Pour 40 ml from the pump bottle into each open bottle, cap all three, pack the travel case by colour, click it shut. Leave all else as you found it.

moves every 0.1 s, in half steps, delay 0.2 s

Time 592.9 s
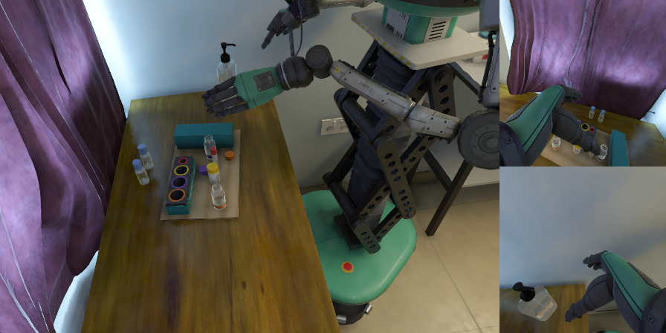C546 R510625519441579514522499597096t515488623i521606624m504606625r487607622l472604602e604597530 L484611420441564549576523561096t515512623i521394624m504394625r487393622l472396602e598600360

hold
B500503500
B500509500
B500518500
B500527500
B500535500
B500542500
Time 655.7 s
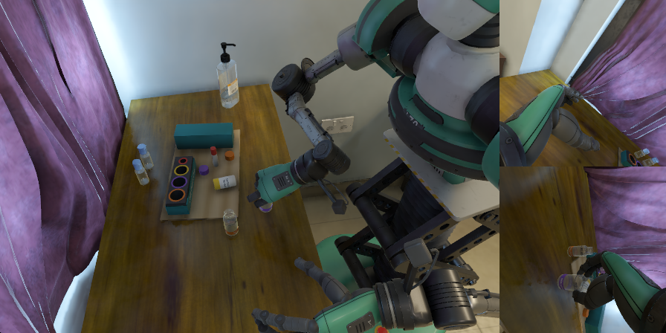C546 R503668388473581551412500453027t516524624i524567626m506564625r490543556l478542551e526635458 L508626308426531560563501578091t515506624i521400625m504400625r488399622l472400605e633653312

hold
hold
R499508502492498498500
R499516504485498494500
R499516504489500495500
R499512502
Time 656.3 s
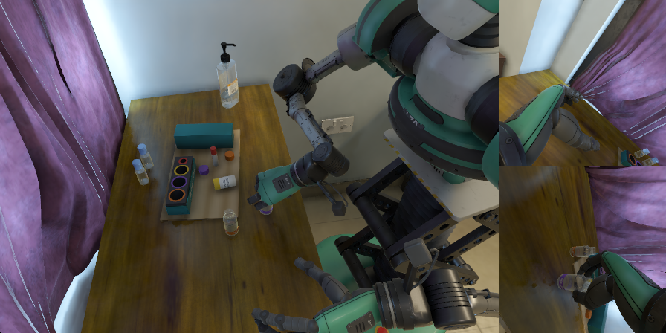C546 R503669388473583549412499453027t516524624i524567626m506564625r490543556l478542551e527635460 L508626308426531560563500578091t515506624i521400625m504400625r488399622l472400605e633653312

R500508500498500499500t500515497m500496499
hold
hold
Rt501512498i499492498m500496499 L499506525503504503500
Rt501504499i500497499m500499499 L496516551509510507500
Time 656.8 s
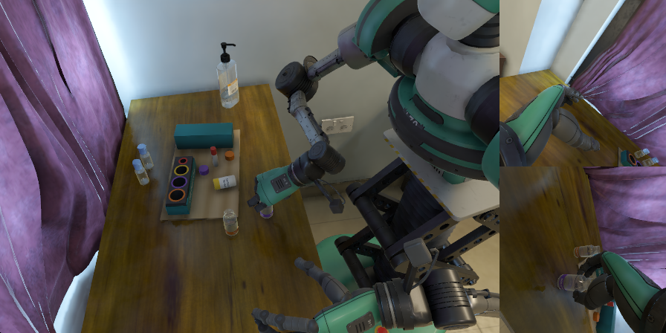C546 R503672388475586544412499453027t514524624i524566626m506565625r490543556l478542551e528635463 L508626308426531560563501578091t515506624i521400625m504400625r488399622l472400605e633653312

Rt500499500i500501500m500501500 L496524574511514511500
Rt500499500i500501500 L496530588515516513500
Rt500498500i500502500m500502500 L494530596517518515500
R502496499t500498500i500502500m500503500 L494532598517518515500
R504474495t501495500i500507500m500508500r500499501l500499501 L495532594517516513500
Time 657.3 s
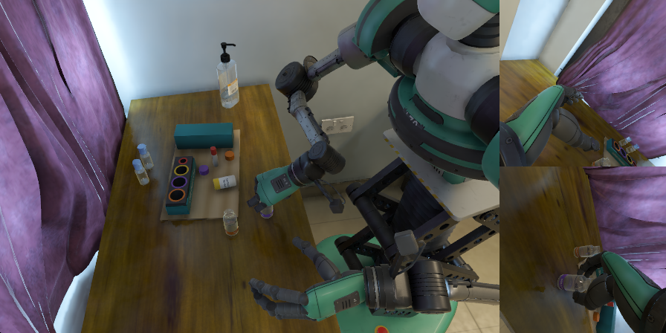C546 R503672388475586544412499453030t514522624i524568626m506566625r490543556l478542551e528635463 L507631323430520569570499571091t515506624i521400625m504400625r488399622l472400605e636654318

R505452491t501490500i500511500m500513500r500500503l500499504 L495530586515516513500
R502446494500504500500t501486500i500515500m500516500r500499504l500499503 L498520560510512509500
R495450503498506501500i500513500m500514500r500497504l501499505e486488492 L500510531505506504500
R494454507498506501500t500494500m500508500r500498505l501499504e484484498 L499506518501504502500
R494454507498506501500r500499505l501499504e459446499 L499506518501504502500
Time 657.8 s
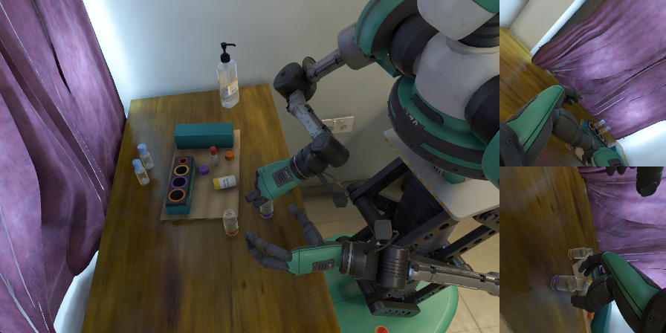C546 R503663387476586544411499454057t515510625i524582626m506582625r490542559l478540554e526633460 L506638348440501580580499560091t515506624i521400625m504400625r488399622l472400605e638653319

R481446522493514502500r500500504e446410516 L498504514
R461436549488524505500e459404543
R453430564486530506500l500500501e482420557
R452428568483532508500r500500501e498436558
R450426567483532508500e507442558
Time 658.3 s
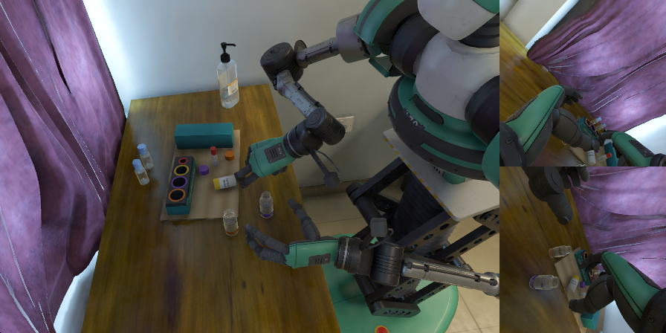C546 R499650392478588542407494464066t515506625i524587626m506587625r490540565l479539559e517618465 L506639351442500581581500558091t515506624i521400625m504400625r488399622l472400605e637654318

R450428567486532506500e512452555
R452430568486532506500e518462549 L500498500502500501500
R453434572483532508500e525468551
R459442582486532506500
R466452592486534504500
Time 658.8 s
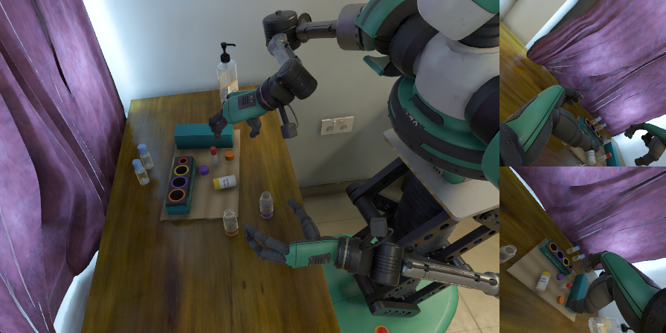C546 R485629413484593533401483498066t515506625i524587626m506587625r490540566l479539560e521602483 L506638351442499581581499558091t515506624i521400625m504400625r488399622l472400605e637654318

R475468599486536504500
R484484603489536503500
R491494607489534501500
R492498610489534501500
R495498609489534501500
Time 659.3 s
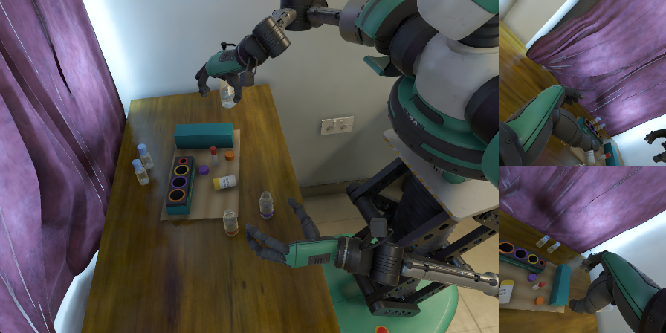C546 R478620436489596525406481529066t515506625i524588626m506587625r490540566l479539560e532596496 L506638351442499581581499558091t515506624i521400625m504400625r488399622l472400605e637654318

R495500609490534499500
R495500609490534499500
R495500609489534501500
R495498609489534501500
R497500609489532501500
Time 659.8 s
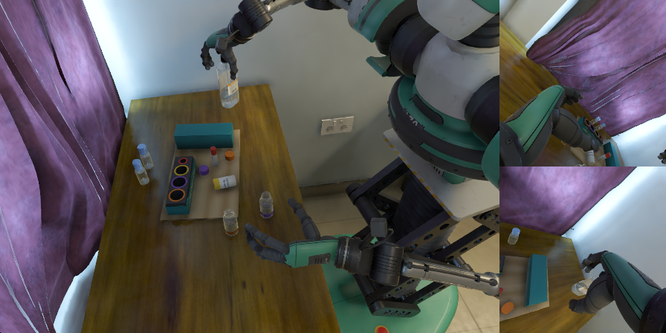C546 R476620468496599517422487561066t515506625i524588626m506587625r490540566l479539560e555585510 L506638351442499581581499558091t515506624i521400625m504400625r488399622l472400605e637654318

R497500609489532501500
R495500609490534499500
R495500609490534499500e520494503
R495500607490534499500e515502504
R497500595491530502500
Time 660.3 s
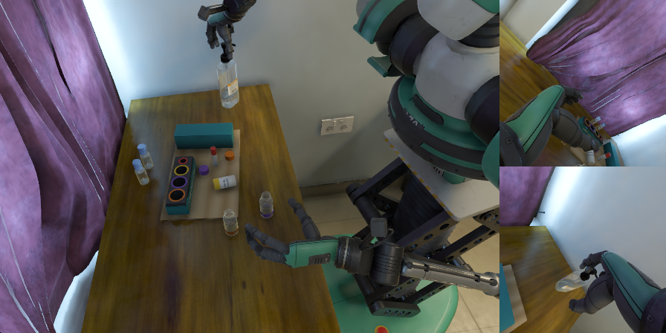C546 R475620495499600507443494582066t515506625i524588626m506587625r490540566l479539560e564580512 L506638351442499581581500558091t515506624i521400625m504400625r488399622l472400605e637654318

R498500576494522500500
R499500548498514499500 L501502498
hold
hold
hold
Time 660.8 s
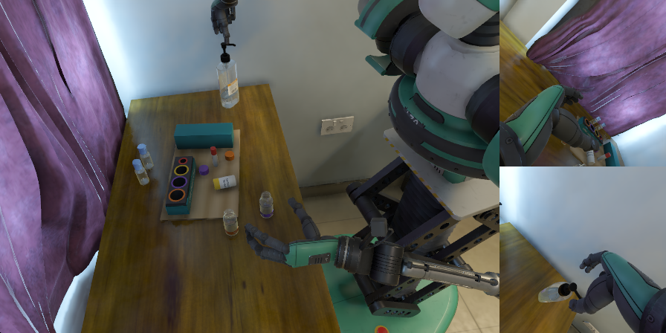C546 R474620517500600499464501593066t515506625i524588626m506587625r490540566l479539560e566580513 L506638351442499581581499558091t515506624i521400625m504400625r488399622l472400605e637653317

R500500500
hold
R501502498500502500500t500503500i500498500m500497500
R501516490500506500500t500504500i500496500m500495500
R500530484500508500500t500504500m500495500
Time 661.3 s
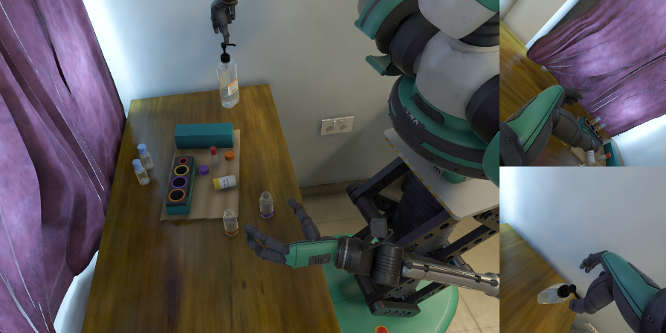C546 R474620517500600500464500593066t515506625i524587626m506587625r490540566l479539560e566580513 L506639351442499581581499558091t515506624i521400625m504400625r488399622l472400605e637653317

R501534488500506500500t500504500i500496500m500495500
R501528496t500504500i500496500m500495500
R502516501t500504500i500495500m500495500
Rt500504500i500495500m500495500
Rt500504500i500495500m500495500
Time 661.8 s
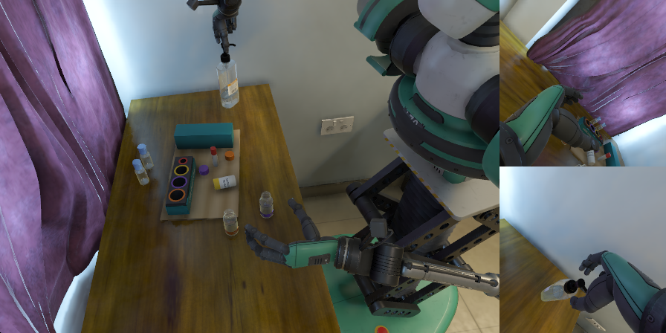C546 R474627515500600500469500595053t515512625i524581626m506579625r490540566l479539560e565580513 L506639351442499581581499558091t515506624i521400625m504400625r488399622l472400605e637653317

Rt500504500i500494500m500495500
Rt500504500i500494500m500495500
Rt500504500i500494500m500495500
Rt500504500i500494500m500495500
Rt500505500i500494500m500495500
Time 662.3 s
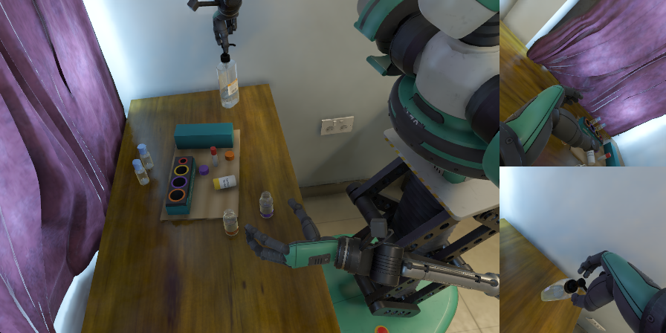C546 R474628515500600500469500595039t515518625i524573626m506571625r490540566l479539560e565580513 L506639351442499581581499558091t515506624i521400625m504400625r488399622l472400605e637653317

Rt500505500i500494500m500495500
Rt500505500i500493500m500495500
Rt500505500i500493500m500495500
Rt500505500i500493500m500495500
Rt500506500i500493500m500495500
